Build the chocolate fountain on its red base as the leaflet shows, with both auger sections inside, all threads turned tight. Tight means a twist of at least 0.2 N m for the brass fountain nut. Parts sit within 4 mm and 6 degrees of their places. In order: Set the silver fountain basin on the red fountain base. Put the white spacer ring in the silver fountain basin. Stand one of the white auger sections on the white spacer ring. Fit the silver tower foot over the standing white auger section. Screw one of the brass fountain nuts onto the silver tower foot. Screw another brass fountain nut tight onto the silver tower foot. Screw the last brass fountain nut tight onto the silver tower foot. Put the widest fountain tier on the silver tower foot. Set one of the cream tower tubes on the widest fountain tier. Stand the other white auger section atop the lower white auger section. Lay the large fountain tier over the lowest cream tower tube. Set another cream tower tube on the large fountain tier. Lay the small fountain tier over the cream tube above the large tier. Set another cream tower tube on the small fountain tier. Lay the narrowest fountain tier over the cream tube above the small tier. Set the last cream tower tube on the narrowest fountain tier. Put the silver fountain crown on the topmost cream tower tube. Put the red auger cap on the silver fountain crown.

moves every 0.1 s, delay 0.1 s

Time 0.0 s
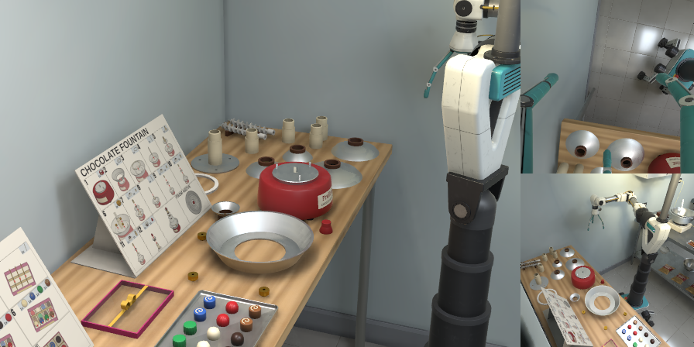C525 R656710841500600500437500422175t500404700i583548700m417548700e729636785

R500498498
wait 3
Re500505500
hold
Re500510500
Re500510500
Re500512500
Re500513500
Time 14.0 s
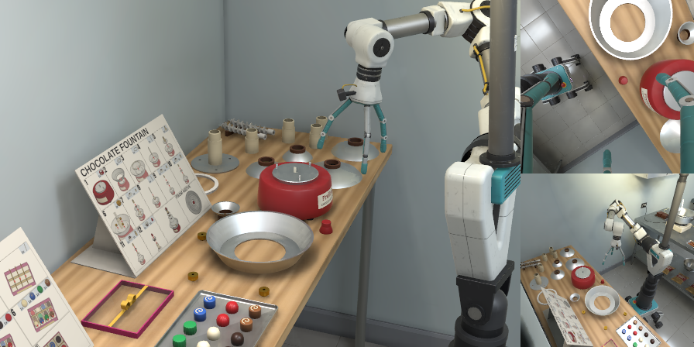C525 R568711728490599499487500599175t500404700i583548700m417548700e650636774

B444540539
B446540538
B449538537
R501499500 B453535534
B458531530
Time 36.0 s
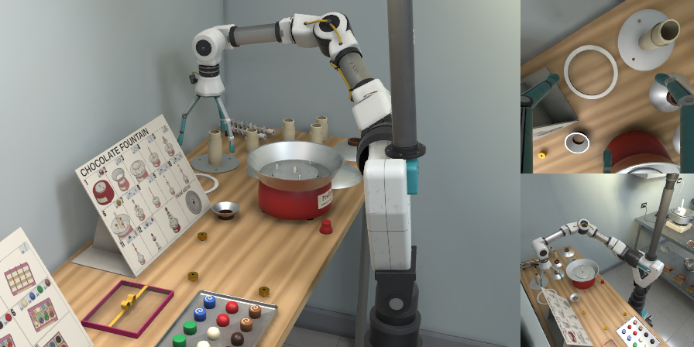C525 R467739815501600500599499511175t500406700i582547700m418547700e554652795

R469535505501531501500
R472531504501527501500
R479524503500521501500
R485517501500515501500
R492510500500509501500
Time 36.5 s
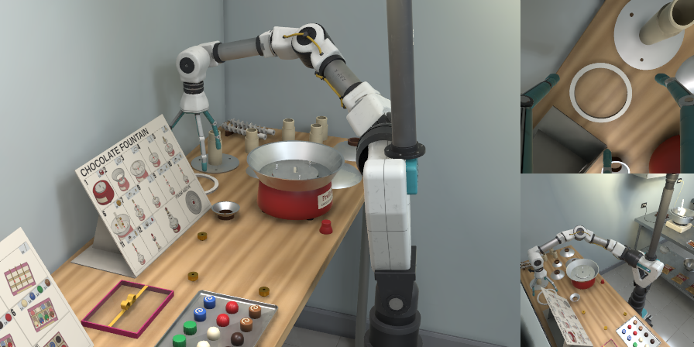C525 R457751817501600500597499477175t500406700i582547700m418547700e542658793

R496504499
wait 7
R502498499
hold
hold
R501502496
R500507493
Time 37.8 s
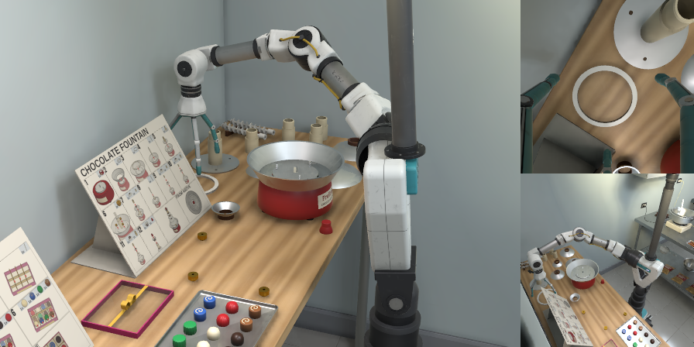C525 R456752818500600500596500473175t500406700i582547700m418547700e541659793

R500516490
R500525489501500500500
R500532491
R500535493
R501533496
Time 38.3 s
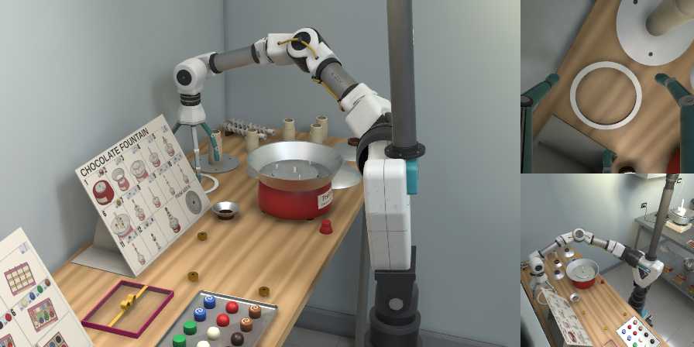C525 R455760815500600500596500473175t500406700i582547700m418547700e539661793

R501528497
R501520498
R501512498
R501506499
hold
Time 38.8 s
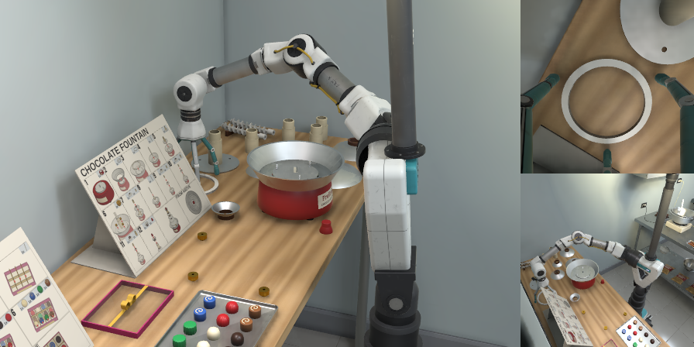C525 R455770814500600500596500473175t500406700i582547700m418547700e538665793

hold
hold
Rt500502500i498500500m502499500
Rt500507500i494497500m507496500
Rt500511500i491495500m510494500
Rt500511500i491495500m510494500
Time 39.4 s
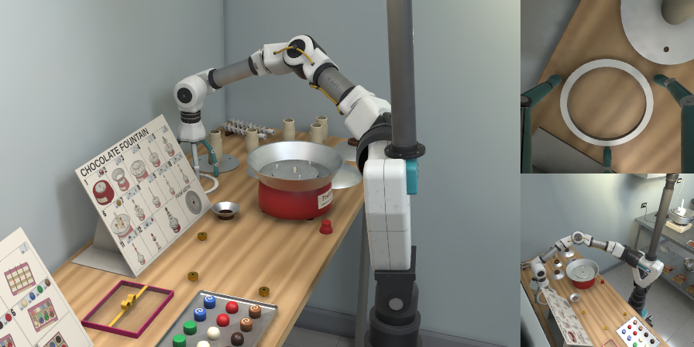C525 R455770814500600500596500473166t500411700i578545700m423545700e537665793

Rt500508500i492495500m504498500
Rt500504500i497498500m504497500
Rt500501500m503498501
Rt500505501i493496502m510494502
R501498498t500511502i487492503m515491503
Rt500512502i485491503m516490503
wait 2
R501495499
R501490499
R501481499
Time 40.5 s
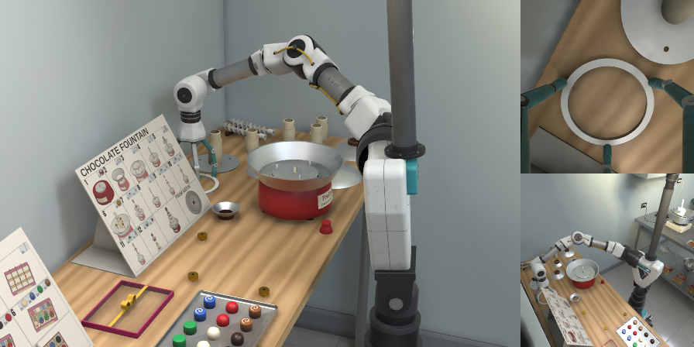C525 R455770814500600500596500473149t500419700i571541700m430541700e537665793

R502473498500501500500
R506463498500502500500
R510455499500503500500
R518448499500506500500
R526444499500508500500
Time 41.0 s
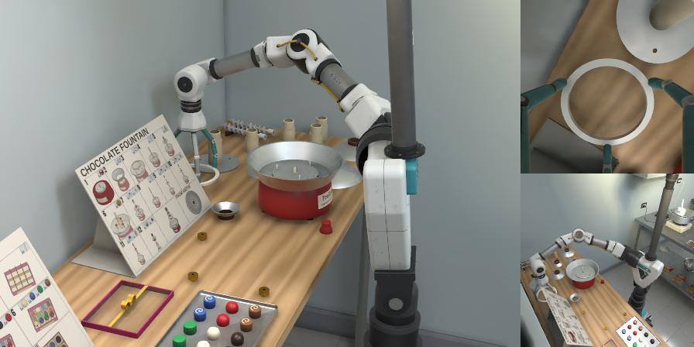C525 R456760814500600500596500472149t500419700i571541700m430541700e540660793

R533441500500511499500e536478506
R540441500500514499500e541479507
R546443499500516499500
R550447497500518499500
R555454494500520499500
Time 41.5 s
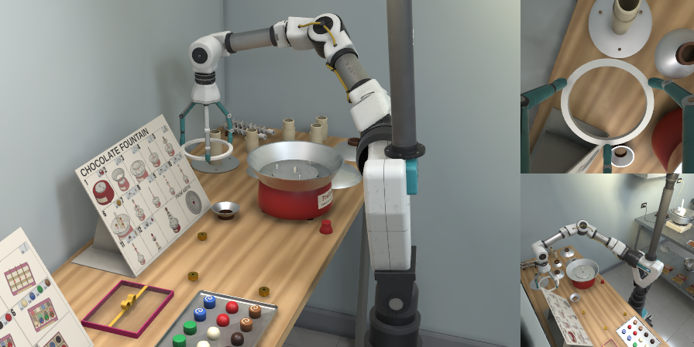C525 R468739815500600500591501458149t500419700i571541700m430541700e556650795

R559462491500522499500
R561471487500523499500
R562479483499524499500
R561486478499525499500
R561491474499525499500
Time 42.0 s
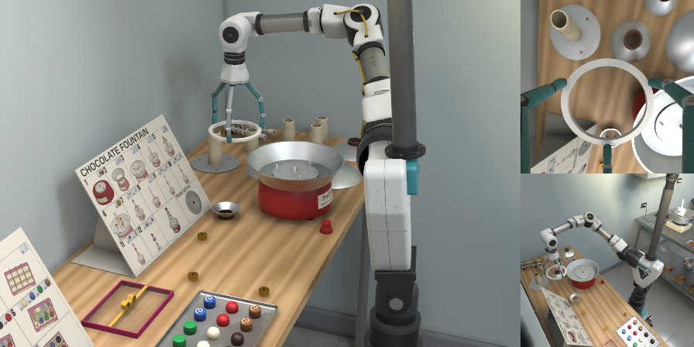C525 R492724812499600501573501432149t500419700i571541700m430541700e584645798

R559496469500525499500
R557498465500525499500
R555501461500525499500
R553503457499525499500
R550508455499525499500
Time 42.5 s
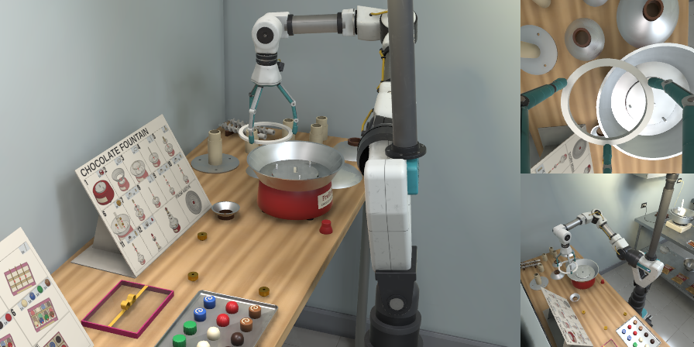C525 R512723801499600501549501413149t500419700i571541700m430541700e602646797

R546513455499523499500
R538520459499520499500
R530526466499515499500
R519528477499510500500
R511527486500506500500
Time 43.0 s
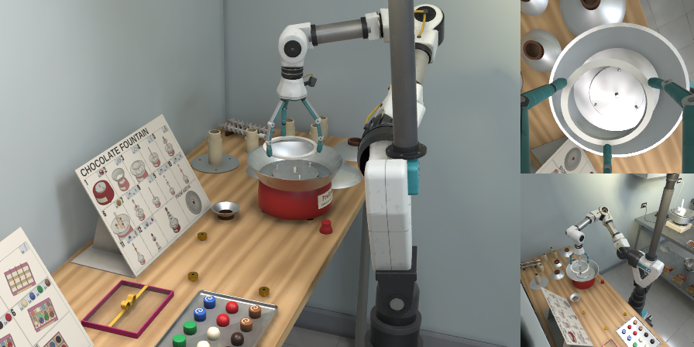C525 R530730785500600501521501402149t500419700i571541700m430541700e618643790

R506521493
R503516496
hold
hold
hold
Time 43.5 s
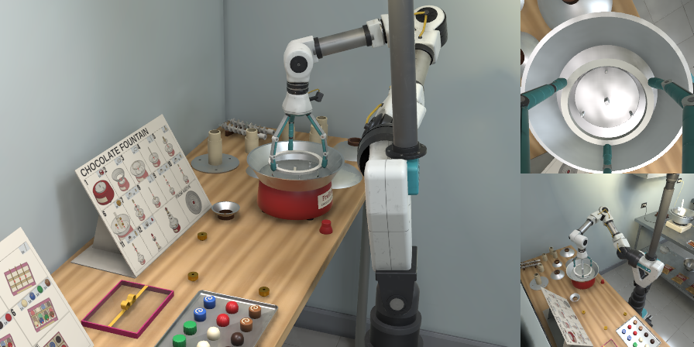C525 R532737783500600501517501401149t500419700i571541700m430541700e618644791

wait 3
R500499499
hold
hold
R499502499
R499505499
R499510499
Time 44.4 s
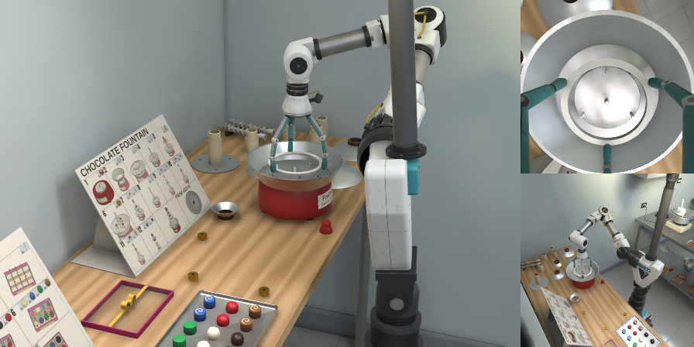C525 R531738783500600501517501401149t500419700i571541700m430541700e618644791

R499514499
R500515498
R500514498
R500511498500500500500
R500507499
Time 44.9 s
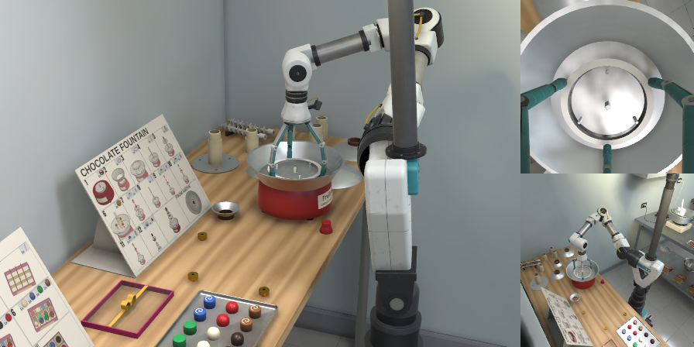C525 R531744783500600501517500401149t500419700i571541700m430541700e616646793

Rt500512502i486490503m514491502
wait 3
R501498498500500500500t500509501i488493502m509493501
Rt500503501i496498501m503498501
Rt500499500i501500500m499500500
R500498498t500499500i501501500m499501500
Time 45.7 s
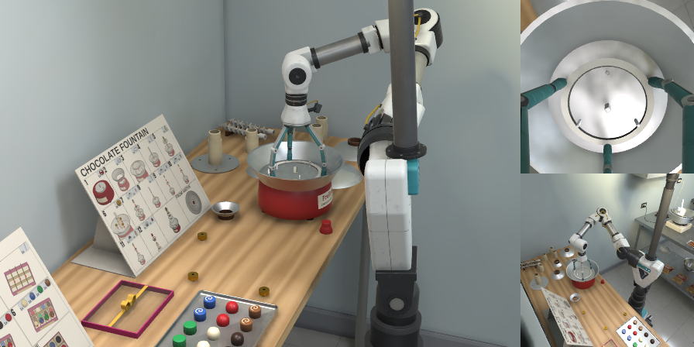C525 R531745783501600500517500401151t500418700i572541700m430541700e616646793

Rt500499500i502501500m499501500
Rt500498500i502501500m498501500
Rt500494500i505503500m494503500
R501498499t500493500i504503500m494503500
Rm495502500
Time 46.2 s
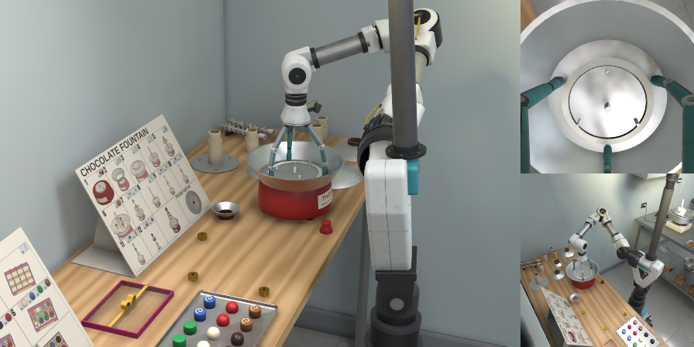C525 R531745783501600500517500401163t500413700i577544700m425544700e615646793

hold
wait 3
R500494499
R500487499
R500476499
R501467498
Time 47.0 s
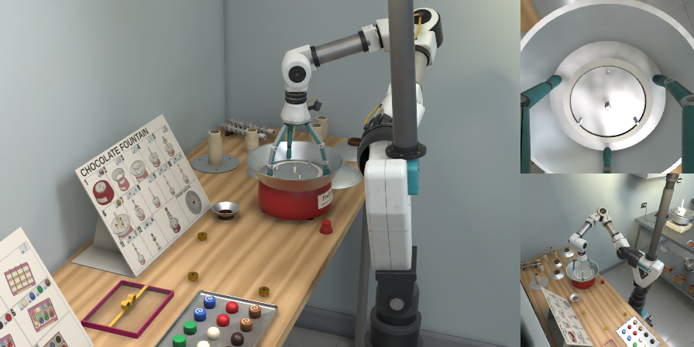C525 R531743783501600500517500401168t500410700i578545700m422545700e616646793

R501461498
R501459498
R501464498
R500472498
R501482498
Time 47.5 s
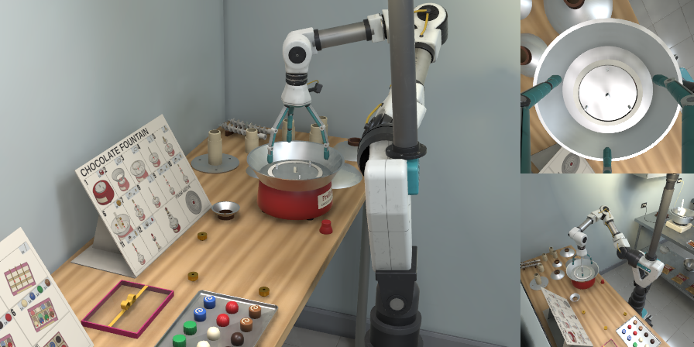C525 R531730783500600500517500401168t500410700i578545700m422545700e619642789

hold
hold
hold
hold
R500493499t500503500i498500500m502499500
R500485499t500508500i493497500m507496500
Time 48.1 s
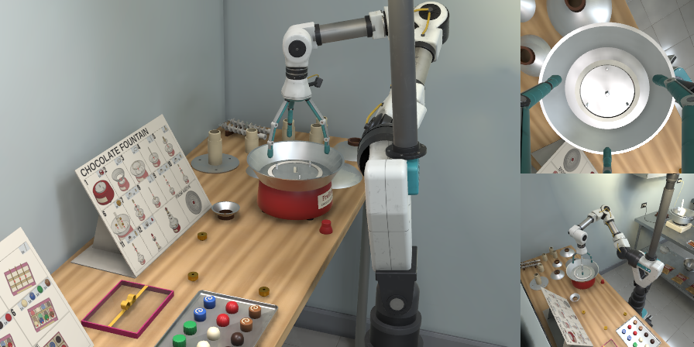C525 R531726783501600500517500401168t500410700i578545700m422545700e619641788

R500471499t500512500i490495500m510494500
R501458499t500511500i491495500m510494500
R501444498t500511500i491495500m510494500
R501433498t500511500i491495500m510494500
R501427498t500511500i491495500m510494500
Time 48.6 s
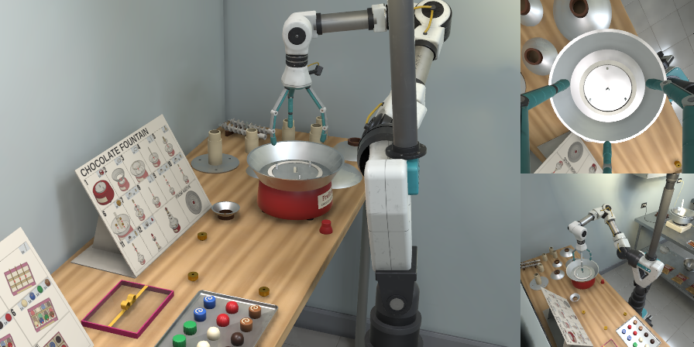C525 R531716783500600500517500401138t500425700i566538700m435538700e620638785

R501424498t500511500i491494500m510494500
R501423498t500511500i491494500m510494500
R501423498t500512500i491494500m510494500
R501423498t500512500i490495500m510494500
R500424498t500512500i490495500m510494500
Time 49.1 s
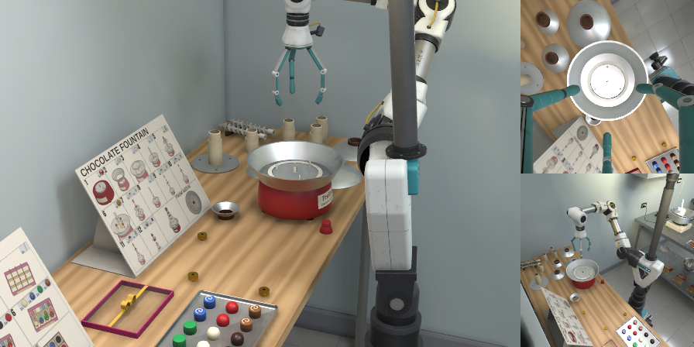C525 R531687783500600500517500401101t500444700i551529700m451528700e619629778

R500430497t500512500i490494500m510494500e483486493
R501437497t500512500i490494500m510494500e482490498
R501451498t500512500i490494500m511494500
R502464499t500505500i489494500m505498500
R501478498t500504500i495497500m505498500
